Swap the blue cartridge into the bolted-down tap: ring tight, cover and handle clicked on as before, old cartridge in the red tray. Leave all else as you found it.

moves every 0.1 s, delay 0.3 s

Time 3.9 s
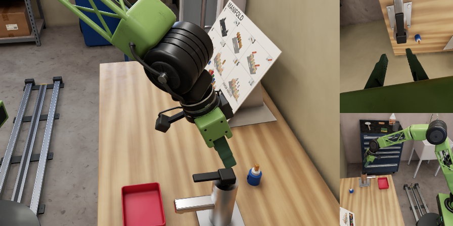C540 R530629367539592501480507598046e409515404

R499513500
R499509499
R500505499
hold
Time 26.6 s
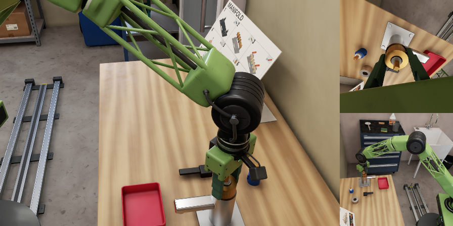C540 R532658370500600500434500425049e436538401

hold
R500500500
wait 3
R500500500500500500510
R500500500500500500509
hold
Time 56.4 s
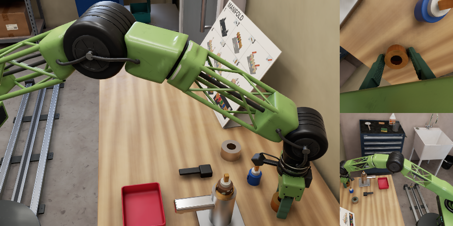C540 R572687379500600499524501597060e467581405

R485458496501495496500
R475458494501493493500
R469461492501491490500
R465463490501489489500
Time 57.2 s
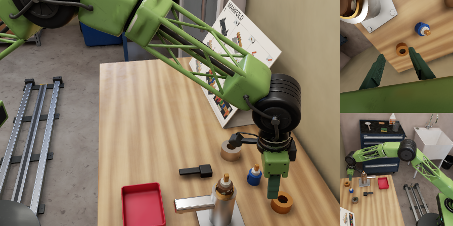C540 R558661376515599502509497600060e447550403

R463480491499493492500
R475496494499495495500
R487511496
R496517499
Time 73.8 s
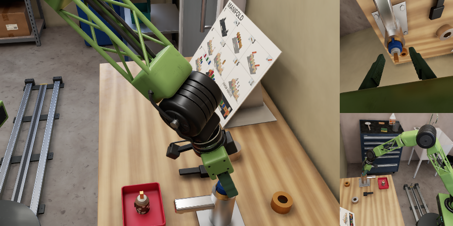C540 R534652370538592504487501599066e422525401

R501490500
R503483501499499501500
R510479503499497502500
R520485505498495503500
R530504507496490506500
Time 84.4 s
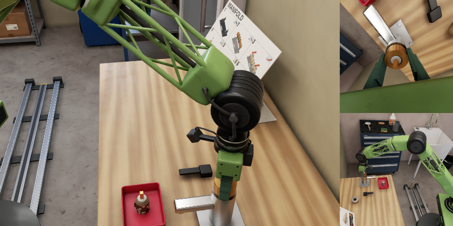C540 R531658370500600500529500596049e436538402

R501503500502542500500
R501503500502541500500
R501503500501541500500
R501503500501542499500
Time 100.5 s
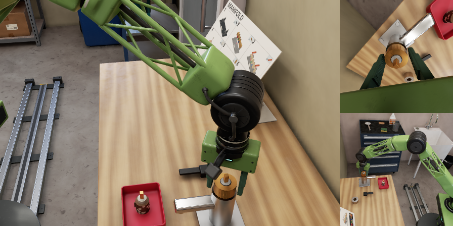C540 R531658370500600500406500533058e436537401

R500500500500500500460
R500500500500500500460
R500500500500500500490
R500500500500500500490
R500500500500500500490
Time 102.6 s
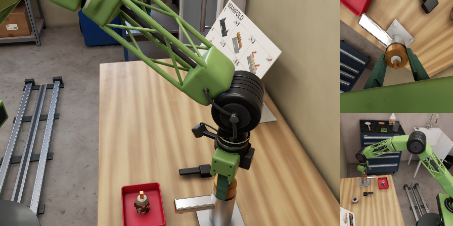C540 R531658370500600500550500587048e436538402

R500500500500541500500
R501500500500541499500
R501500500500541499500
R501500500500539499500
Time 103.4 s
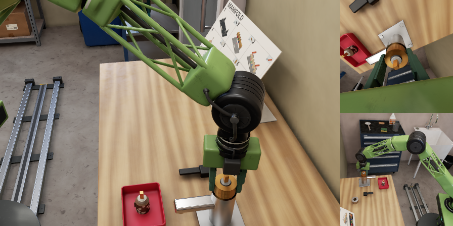C540 R531658370499600500599501485048e436538401

R501500500500513499500
R501500500500513499500
R501500500500515499500
R501500500500524499500
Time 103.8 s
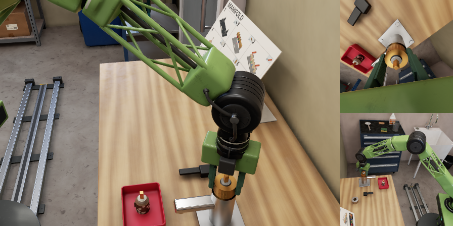C540 R531658370499600500593501464048e436538401

R501500500500534499500
R501500500500539499500
R501500500500541499500
R501500500500541499500
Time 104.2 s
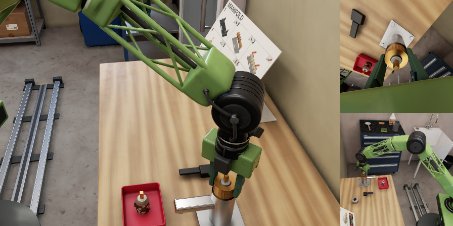C540 R531658370499600500578501437048e436538401

R501500500500541499500
R501500500499540499500
R501500500499529499500
hold
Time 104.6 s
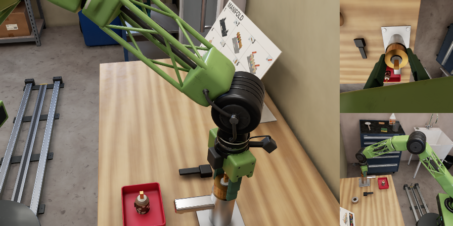C540 R531658370500600501528501404048e436538401

hold
R501500500499500499510
hold
hold
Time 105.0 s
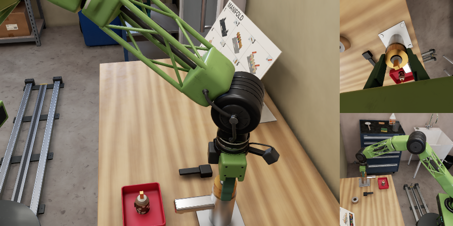C540 R531658370500600501494501400048e436538401

R500499499500500500500
hold
R500500500500488500500
R500501501500471500500
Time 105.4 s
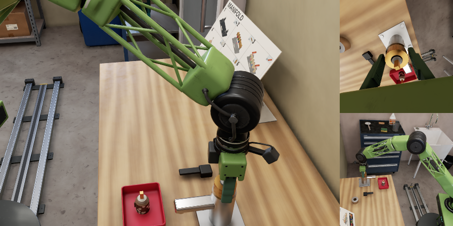C540 R532658370500600500494500400059e436538401

R500500500500461500500
R500500500500459500500
R500500500500459500500
R500500500500459500500
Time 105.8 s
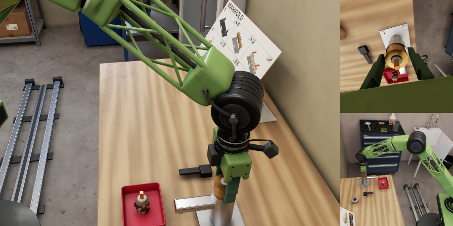C540 R532658370500600500522500402059e436538401

R500500500500459500500
R500500500500459500500
R500500500500459500500
R500500500500459500500
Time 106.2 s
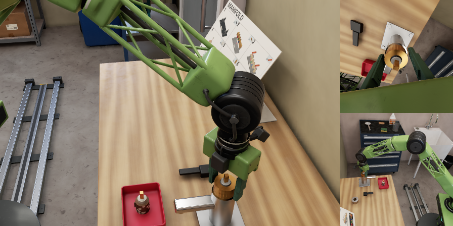C540 R532658370500600500575500433059e436538401

R500500500500459500500
R500501500500459500500
R500501500500459500500
R500500500500459500500
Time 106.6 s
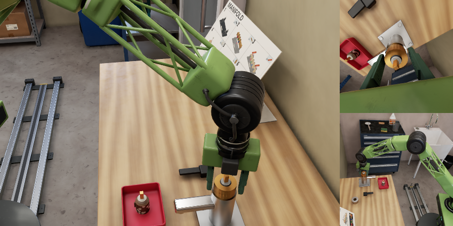C540 R532658370500600500599500489059e436538401

R500500500500459500500
R500500500500459500500
R500500500500459500500
R500500500500459500500
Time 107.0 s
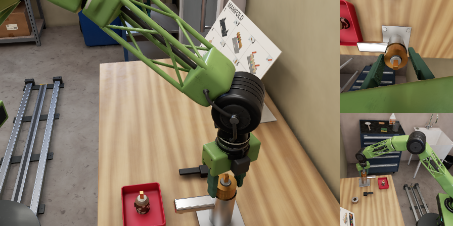C540 R532658370500600500587500549059e436538401

R500500500500459500500
R500500500500458500500
R500500500500458500500
R500500500500459500500
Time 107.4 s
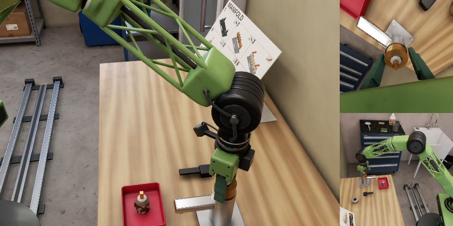C540 R532658370500600500543500590059e436538401

R500500500499459500500
R500500500499459500500
R500500500500459500500
R500500499500459500500
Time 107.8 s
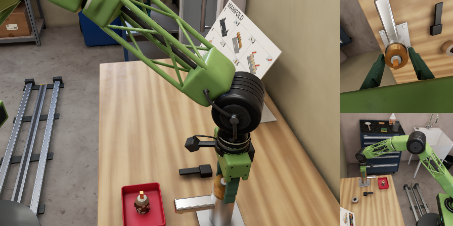C540 R532658370500600500481500598059e436538401

R500500500500459500500
R500500500500459500500
R500500500500459500500
R500500500500459500500
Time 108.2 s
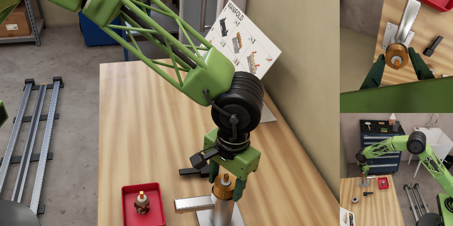C540 R532658370500600500428500569059e436538401

R500500500500459500500
R500500500500468500500
R500500500500485500500
hold
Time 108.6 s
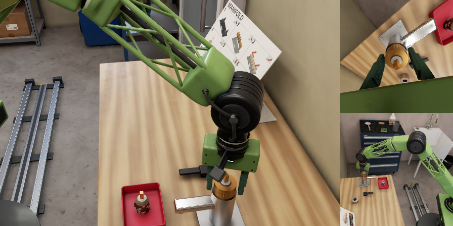C540 R532658370500600500401500514059e436538401

hold
R500500500500500500460
R500500500500500500460
R500500500500500500460
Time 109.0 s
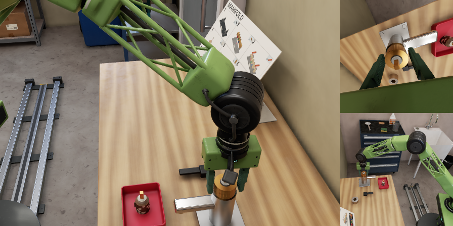C540 R532658370500600500400500493059e436538401

R501500500500500500460
R501500500500500500490
R501500500500500500490
R500500500500503500490
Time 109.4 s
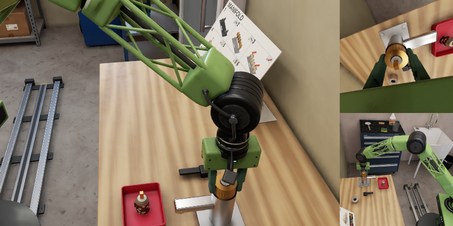C540 R531658370500600500400500493049e436538401

R500500500500518500500
R501500500500533500500
R501500500500539500500
R501500500500541500500
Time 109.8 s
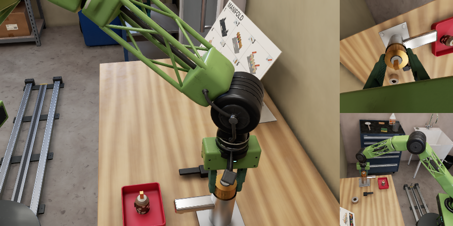C540 R531658370500600500400500498049e436538401

R501500500500541500500
R501500500500541500500
R501500500500541500500
R501500500500542500500
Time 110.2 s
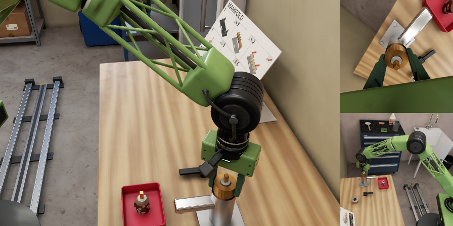C540 R531658370500600500416500554049e436538401

R501500500500542500500
R501500500500541500500
R501500500500541500500
R501500500500541500500
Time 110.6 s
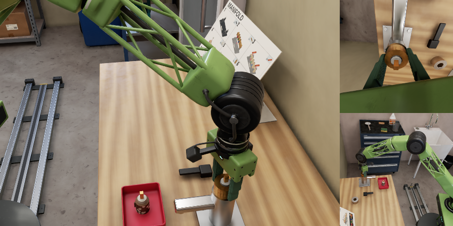C540 R531658370500600500463500593049e436538401

R501500500500541500500
R501500500500541500500
R501500500500541500500
R501500500500541500500
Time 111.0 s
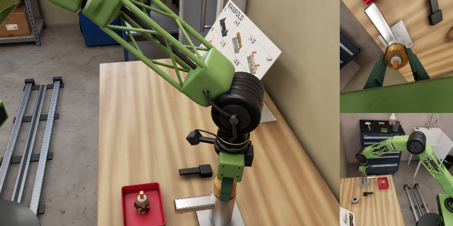C540 R531658370500600500523500597049e436538401

R501500500500542500500
R501500500500542500500
R501500500500541500500
R501500500500541499500
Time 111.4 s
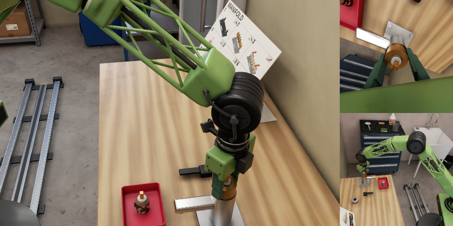C540 R531658370500600500575500566049e436538401

R501500500500541499500
R501500500500541500500
R501500500500541500500
R501500500500541499500
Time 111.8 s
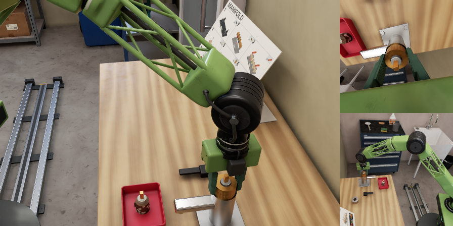C540 R531658370500600500599500510049e436538401

R501500500500541499500
R501500500500541500500
R501500500500535500500
R501500500500524500500
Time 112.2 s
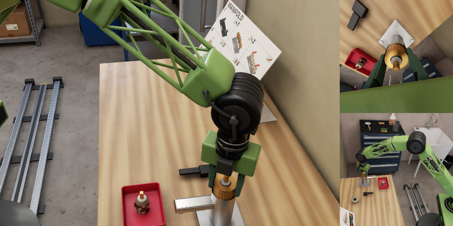C540 R531659370500600501587500451049e436538401

R501500500500518500500
R501500500500516500500
R501500500500516500500
R501500500500517500500
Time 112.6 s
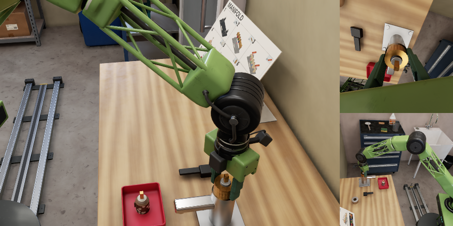C540 R531659370500600501557500418049e436538401

R501500500500514500500
hold
hold
R500500500500503500521
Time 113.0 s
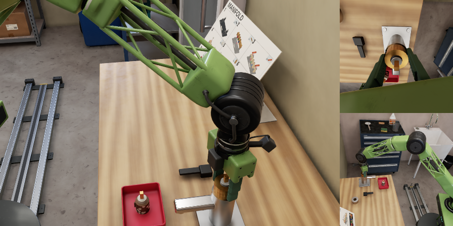C540 R532659370500600500538500408049e436538401

hold
hold
hold
hold
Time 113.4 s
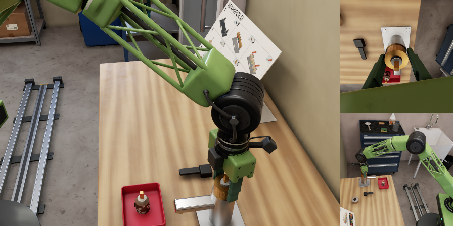C540 R532659370500600500535500406059e436538401

R500493500500494500500
R500483500500484500500
R499472500500473500500
R499466500500466500500
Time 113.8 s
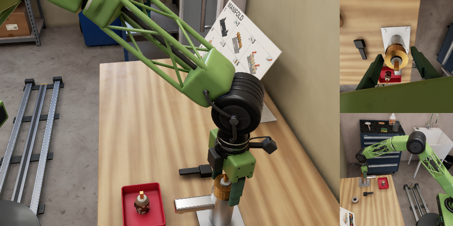C540 R532658370500600500535500406070e436538401

R503470509500463499500
R507482524499463497500
R510497536498464495500
R510508538498463494500
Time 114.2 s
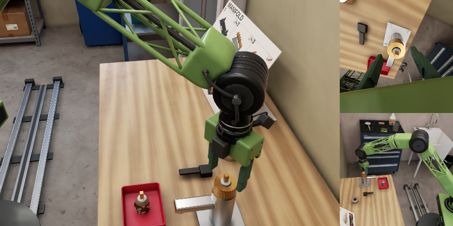C540 R532646370500600500570500429070e433534402

R510514536497462494500
R510515533496462494500
R509514531495462493500
R509515529495463493500
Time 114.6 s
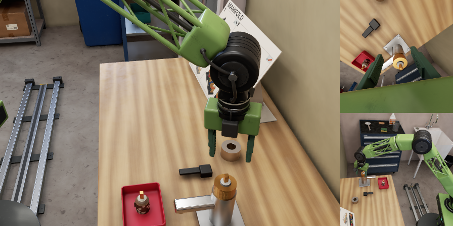C540 R536646385508600500597492477070e431531410

R508514529494463494500
R508515528492463494500
R509516528491463494500
R509516529491463494500
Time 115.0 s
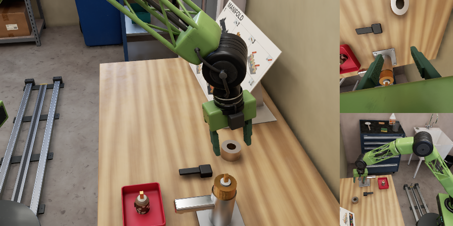C540 R540652398518598499593483533070e432530417

R509518530490463494500
R508520531488464494500
R508521530489468494500
R508520526491474495500
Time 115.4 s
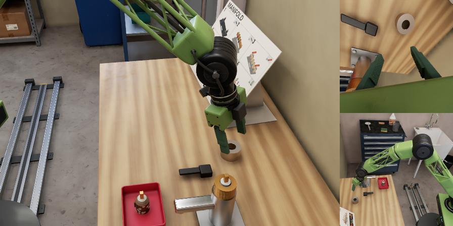C540 R544659411527596498559485580070e434530424

R505517519493481497500
R504514513495488498500
R502510508497493499500
R501509504499496499500
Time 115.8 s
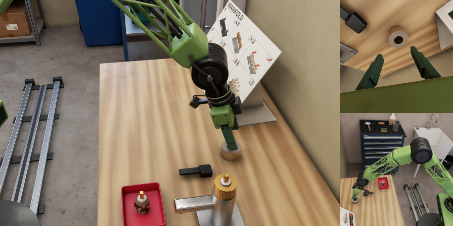C540 R548668423535593498517496598070e437533431

R500506501
R500503499500500500500
hold
R500500500
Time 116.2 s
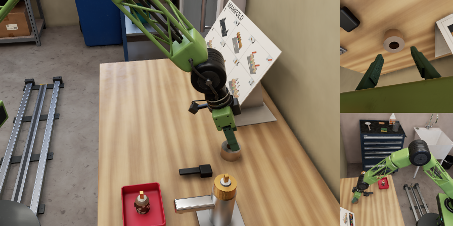C540 R549672426537593498507500600070e440535433

hold
R500505500
R500515499
R500521498
R500520499
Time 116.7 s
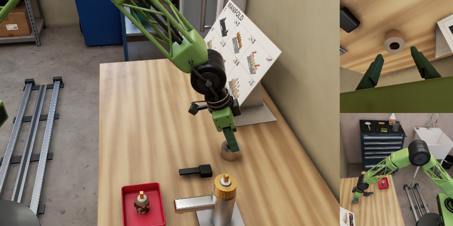C540 R549673425537593498507500600070e440536433

R500516500
R500514501
R500511500
R500507500
